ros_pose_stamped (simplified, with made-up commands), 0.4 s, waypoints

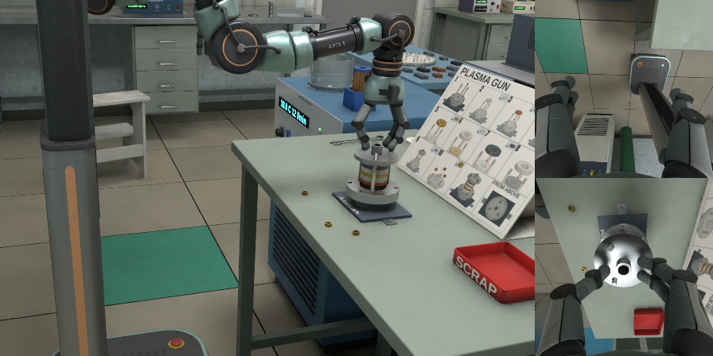R 511 -294 148, 0 0 -100, 100 2 0, 37, tips 0 -28 145, 12 26 146, -12 26 147. L 275 291 225, 0 0 -100, 0 -100 0, 126, tips 0 75 145, 12 -74 147, -12 -74 147. Base. Camera -104 -1403 554, 30 88 -37, 95 -30 4
right_pose: {position: {x: 0.5108, y: -0.2939, z: 0.1478}, orientation: {x: -0.700, y: -0.714, z: -0.001, w: 0.002}}
right_gripper: {position: 0.0372}
right_thumb: {thumb_x: 0.0000, thumb_y: -0.0278, thumb_z: 0.1451}
right_index: {index_x: 0.0115, index_y: 0.0264, index_z: 0.1464}
right_middle: {middle_x: -0.0115, middle_y: 0.0265, middle_z: 0.1469}
left_pose: {position: {x: 0.2755, y: 0.2905, z: 0.2245}, orientation: {x: 1.000, y: -0.001, z: -0.002, w: 0.001}}
left_gripper: {position: 0.1261}
left_thumb: {thumb_x: 0.0000, thumb_y: 0.0751, thumb_z: 0.1455}
left_index: {index_x: 0.0115, index_y: -0.0741, index_z: 0.1465}
left_middle: {middle_x: -0.0115, middle_y: -0.0741, middle_z: 0.1465}
base: {forward: 0.0000, left: 0.0000, turn_left: 0.000}

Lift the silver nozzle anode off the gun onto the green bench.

right_pose: {position: {x: 0.5108, y: -0.2946, z: 0.1422}, orientation: {x: -0.700, y: -0.714, z: -0.001, w: 0.001}}
right_gripper: {position: 0.0331}
right_thumb: {thumb_x: 0.0000, thumb_y: -0.0248, thumb_z: 0.1451}
right_index: {index_x: 0.0115, index_y: 0.0224, index_z: 0.1464}
right_middle: {middle_x: -0.0115, middle_y: 0.0215, middle_z: 0.1459}
left_pose: {position: {x: 0.2754, y: 0.2907, z: 0.2245}, orientation: {x: 1.000, y: -0.001, z: -0.003, w: 0.001}}
base: {forward: 0.0001, left: 0.0000, turn_left: 0.000}
